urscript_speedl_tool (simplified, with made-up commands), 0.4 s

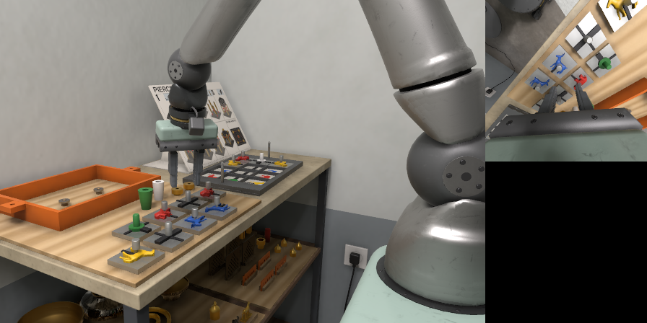R -113 224 758, -8 98 18, -92 0 -39, 36. Base. Camera 328, 0 24 97, 100 -1 0

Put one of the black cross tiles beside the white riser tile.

speedl(in_tool([0.167, 0.112, -0.022, -0.01, 0.07, -0.02]), a=5)
rq_move(171)
set_base([0.000, 0.000, 0.000])
